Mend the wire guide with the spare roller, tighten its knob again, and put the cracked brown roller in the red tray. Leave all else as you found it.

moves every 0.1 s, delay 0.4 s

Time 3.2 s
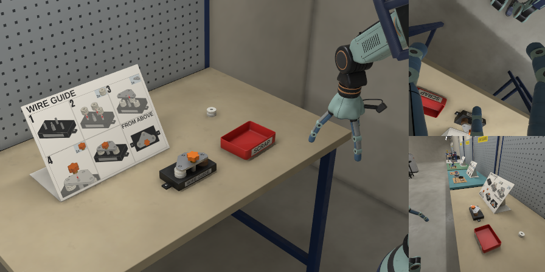C533 R598718576500600500434500425142t500418647i571541647m429541647e623606510

hold
B503499500
B511496500
B522493500
B534490500
B543487500
B551484500
B557482500
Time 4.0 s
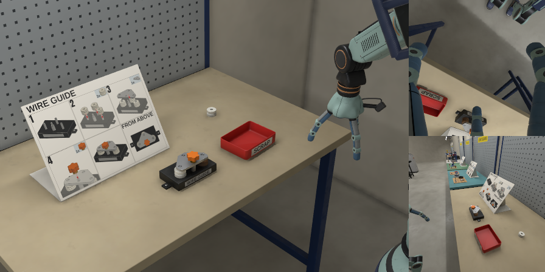C533 R597718577500600500434500425142t500418647i571541647m429541647e622606512

B560481500
B563480501
B562480501
B560481500
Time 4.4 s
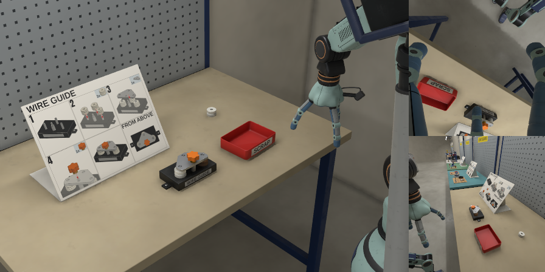C533 R587718593500600500434500425142t500418647i571541647m429541647e612606527

B555482500
B550484500
B541487500
B532490500
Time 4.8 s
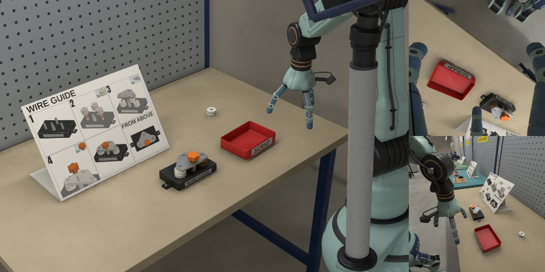C533 R571718620500600500435500424142t500418647i571541647m429541647e598606552

B522493500
B510497500
hold
hold
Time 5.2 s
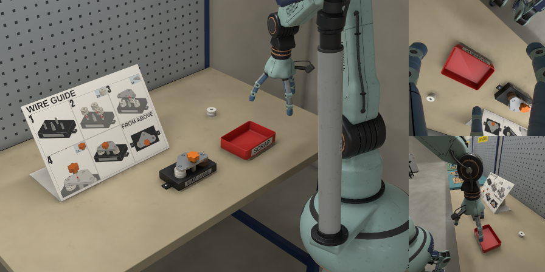C533 R559718639501600499435500424142t500418647i571541647m429541647e586606571

R494501494500511500500t500508500i493496500m507496500 B500500500
R484503492500524500500t500512500i490494500m510494500
R476505488500537500500t500511500i491495500m509495500
R472505483500545500500t500508499i491495499m509495499
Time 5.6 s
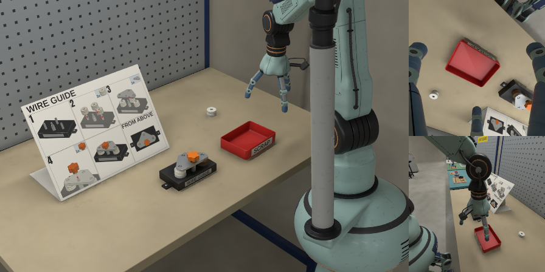C533 R558718642501600500435500424142t500418647i571541647m429541647e583606577

R469505480500549500500t500506500i491495500m509495500
R468505480500549501500t500505500i491495500m509495500
R468506481500550501500t500506500i490494500m510494500
R468506481499550501500t500507500i490494500m510494500
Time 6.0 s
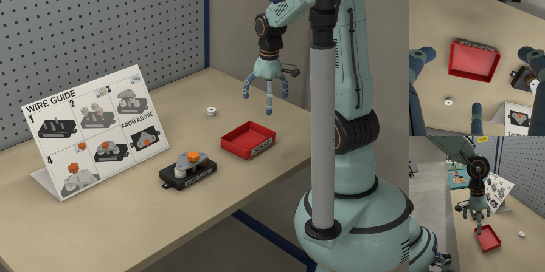C533 R552719639501600500414501449125t500430647i561535647m439535647e582606576

R468506480499550501500t500508500i490494500m510494500
R468506480500550501500t500508500i490494500m510494500
R469506481500550501500t500508500i490494500m510494500
R468507480499551501500t500508500i489494500m511494500
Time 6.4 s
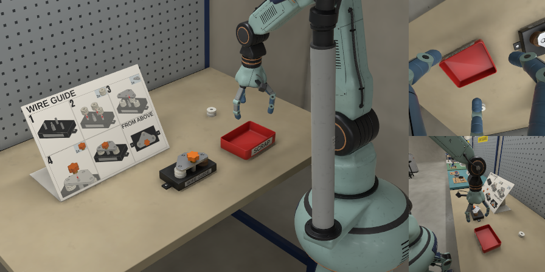C533 R536722630501600500404501530099t500438647i548528647m452528647e579606576

R468507481499550501500t500508500i489494500m511494500
R469507481500549500500t500512500i495497500m505497500
R469507480500550500500t500512500i496498500m504498500
R468508480500550501500t500512500i498499500m502499500
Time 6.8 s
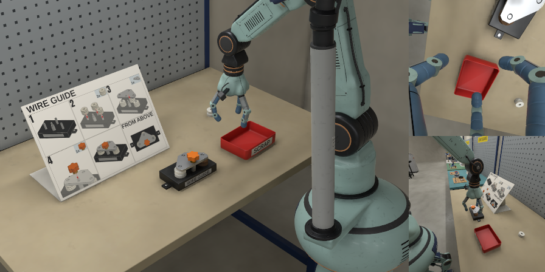C533 R523725621501600500451500587074t500449647i536521647m464521647e575607578

R469510481500550501500t500503499i492496498m508496498
R470511482499550501500t500512496i481489492m519489492
R471513482500551501500t500505499i495497498m505497498
R474514484500548500500t500512497i492495496m508495496
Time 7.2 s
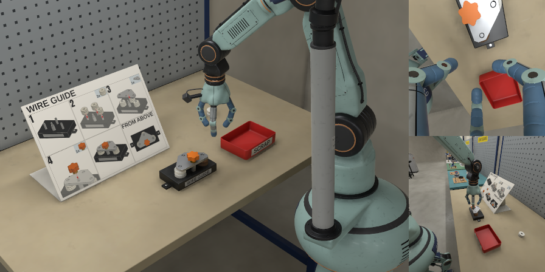C533 R509728613502600500522500598053t500463647i528516647m472516647e567610579

R482515489500540500500t500497502i511506504m489506504
R490513494500530501500
R496508497500517501500
hold
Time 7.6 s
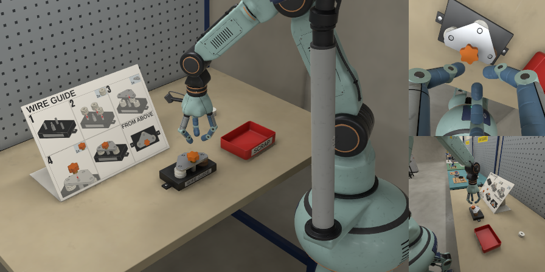C533 R496733605501600500583499556028t500472645i517510643m483510643e558614580

hold
hold
R503506502500500501500
R505512503
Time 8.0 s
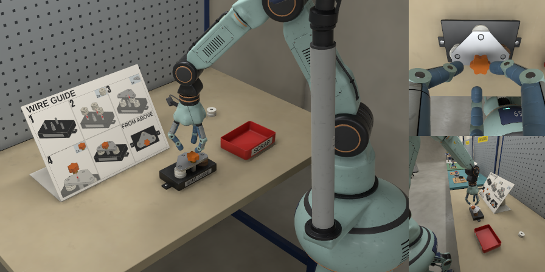C533 R492737603501600500597499523044t500470646i526515646m474515646e552617581

R504517503
R502520502t500506500i495497500m505497500
R501517501t500512500i490494500m510494500
R501512500t500511500i490494500m510494500
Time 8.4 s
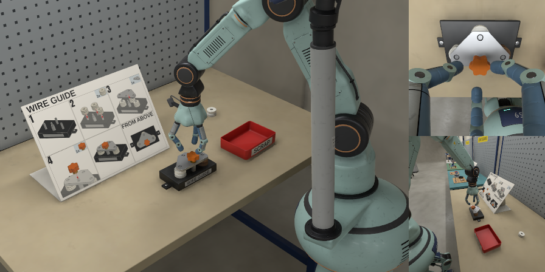C533 R492738603500600500597500523045t500469646i526515646m474515646e552617581

Rt500508497i490494496m510494496
Rt500518490i478487486m523487486
R500501500t500528483i467481474m533481474
Rt500523488i473485482m527485482
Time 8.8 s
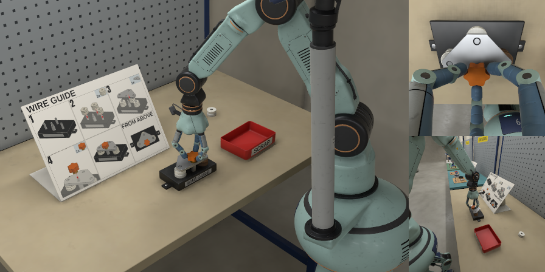C533 R493746604500600500597500523030t500478647i520512647m480512647e548619583

Rt500521489i475485483m526485483
Ri474485483
R500499500500499500500m526485482
R500499500500489500500
R500499500500476500500
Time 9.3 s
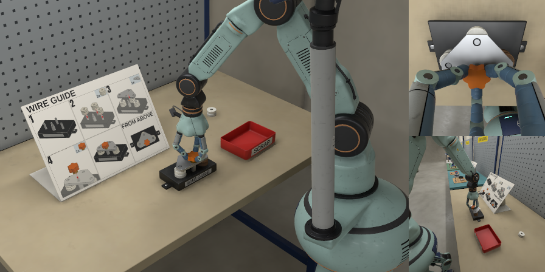C533 R494747604500600500597500523024t500480645i517510645m482510645e547620584

R500499500500461500500
R500499500500450500500
R500499500500446500500t500523487i473483480m528484480
R500499500500445500500t500526485i470481477m532482477
R500499500500444501500t500529482i467480473m535480472
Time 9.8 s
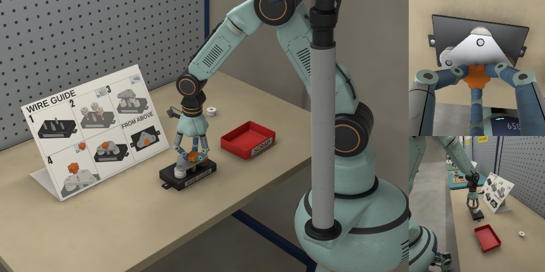C533 R494747604500600500594500534024t500480645i517510645m482510645e547620584

R500499500500444501500t500530481i465479471m536479470
R500499500501444500500
R500499500501444500500
R500499500500444500500
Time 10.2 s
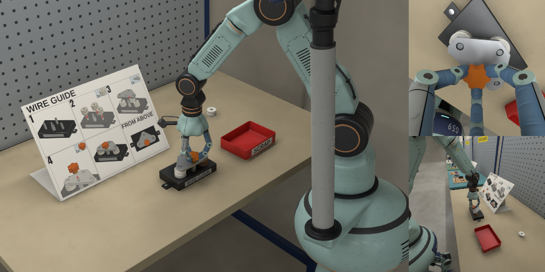C533 R493747604500600499538500593024t500480645i517510645m482510645e547620584

R500499501500444500500
R500499501500445500500
R500499500500444500500
R500499500500444501500
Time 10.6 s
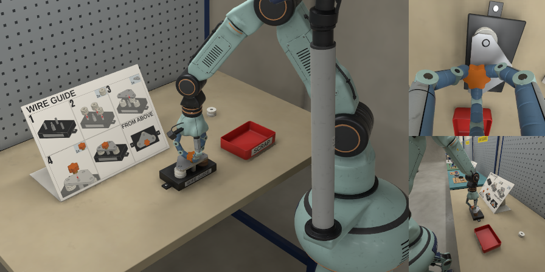C533 R493747604500600500457500590023t500480645i517510645m482510645e547620583

R500499500500444501500
R500499500500444500500
R500499500501444500500
R500499500501444500500
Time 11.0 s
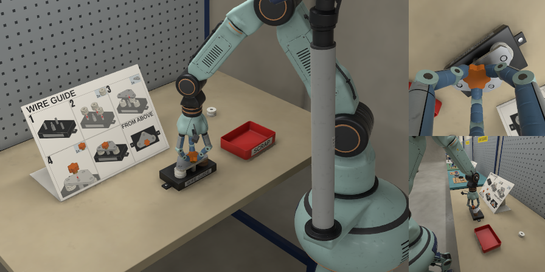C533 R494747604500600500408500539023t500480645i517510645m483510645e547620583

R500499500500445500500
R500499500500444500500
R500499500500444500500
R500499500500444500500
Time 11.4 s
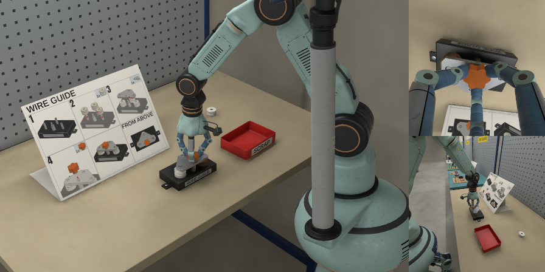C533 R494747604500600500414500449023t500480645i517510645m483510645e547620583

R500499500500444500500
R500499500500444501500
R500499500500445501500t500523487i473482480m529483480
R500499500500452500500t500508497i490493495m511494495
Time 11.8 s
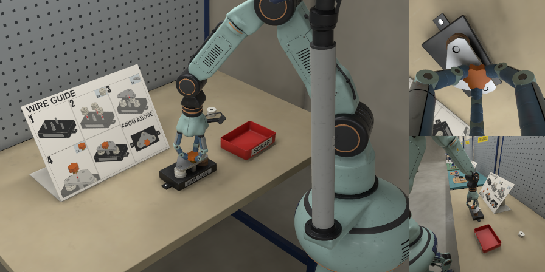C533 R494747604500600500480500402023t500480645i517510645m483510645e547620583

R500499500501461500500t500499500i501500500m499500500
R500500500500477500500t500497500i502502500m498501500
R500500500500492500500t500496500i504502500m497502500
Rt500492500i507504500m494505500
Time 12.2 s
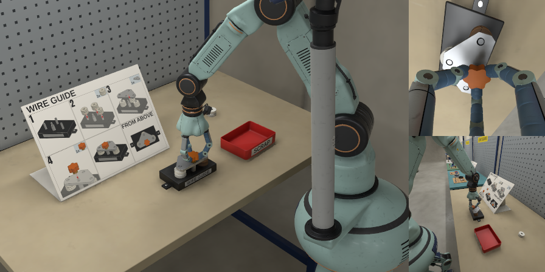C533 R494747604500600499558500419024t500480645i517510645m483510645e547620584

Rt500493501i507503501m493505501
Rm495503501
R500500500500502500500
R500500500500514500500
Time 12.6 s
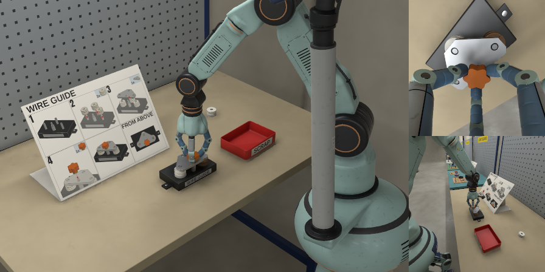C533 R494747604500600500584500446031t500477645i520512646m479511646e547620583

R500500500500528500500
R500500500500541500500
R500500500500550500500
R500500500499555500500
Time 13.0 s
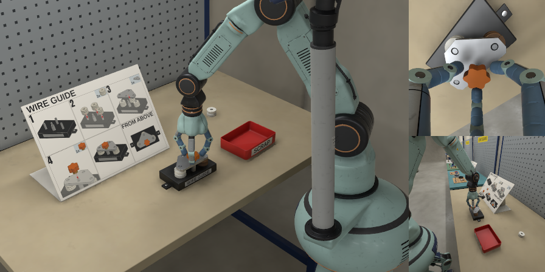C533 R494747604500600500583500445045t500470646i526515646m474515647e547620583

R500500500499556500500
R500500500500556500500
R500500500500557499500
R500500500500556500500
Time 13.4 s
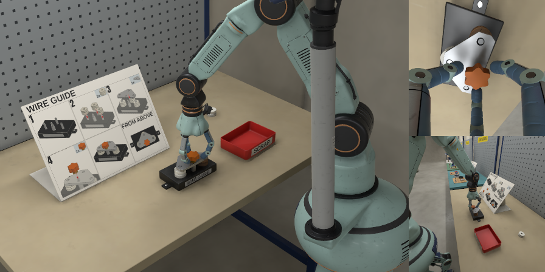C533 R494747604500600500540500408045t500470646i526515646m473515647e548620583

R500500500500557500500
R500500500499557500500
R500500500499557500500
R500500500500557500500
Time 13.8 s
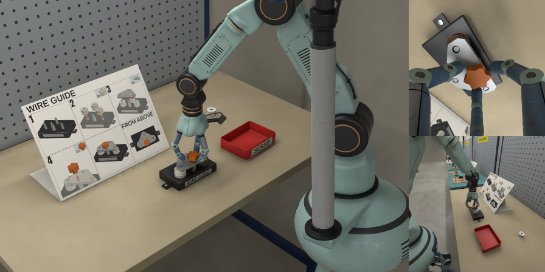C533 R494747604500600500459500409045t500470646i526515646m473515647e548620583

R500500500500556500500
R500500500499555500500
R500500500499557500500
R500500500500556500500
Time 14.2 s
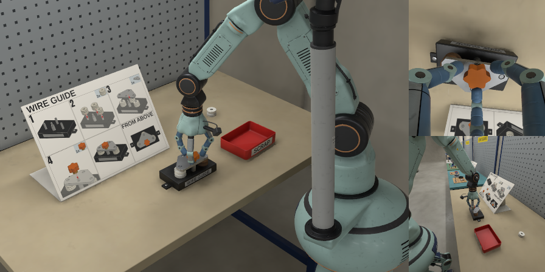C533 R494747604500600500404500471045t500470646i526515646m473515647e548620583

R500500500500556500500
R500500500499556500500
R500500500499557500500
R500500500500557500500
